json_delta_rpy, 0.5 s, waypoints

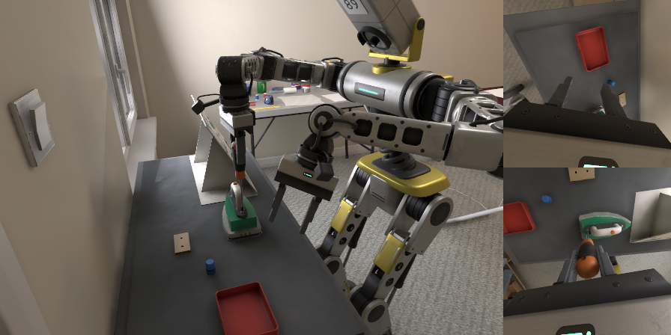R 517 7 245, -1 0 -100, -5 -100 0, 33. L 507 240 191, 41 2 -91, 74 -59 32, 54. Base. Camera 783 717 574, -35 -83 -43, -91 41 -4

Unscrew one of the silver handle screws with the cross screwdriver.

{"right": {"position": {"x": -2.6, "y": -1.0, "z": 0.0}, "rotation": {"roll": 0.4, "pitch": -0.3, "yaw": 62.6}, "grip": 0.00}, "left": {"position": {"x": -0.5, "y": 0.3, "z": -0.4}, "rotation": {"roll": -0.1, "pitch": 0.2, "yaw": 0.1}}}
